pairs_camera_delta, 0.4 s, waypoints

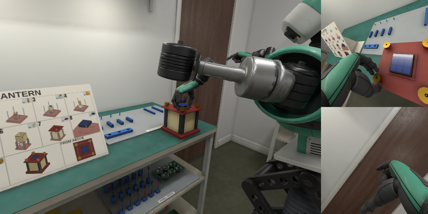R 477 -274 1205, -43 56 71, -44 -82 37, 72, tips 16 -12 123, 15 106 123, 6 44 74, -10 40 66, -21 39 59. L 106 0 857, -3 95 31, 99 6 -8, 29, tips 15 -25 124, 24 -69 126, 6 -69 125, -10 -40 66, -21 -39 59. Base. Camera 416, 4 -95 -30

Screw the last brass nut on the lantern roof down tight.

R: position x=+0 y=+0 z=+1 grip=-1 thumb thumb_x=+0 thumb_y=+0 thumb_z=+0 middle middle_x=+0 middle_y=+0 middle_z=+0 little little_x=+0 little_y=+0 little_z=+0 | L: position x=+0 y=+0 z=+0 rotation rx=-0.2 ry=+0.1 rz=+0.1 grip=-11 thumb thumb_x=+0 thumb_y=-5 thumb_z=+0 index index_x=+0 index_y=+6 index_z=+0 middle middle_x=+1 middle_y=+5 middle_z=+0 ring ring_x=+0 ring_y=+0 ring_z=+0 little little_x=+0 little_y=+0 little_z=+0 | base forward=+0 left=+0 turn_left=+0.0
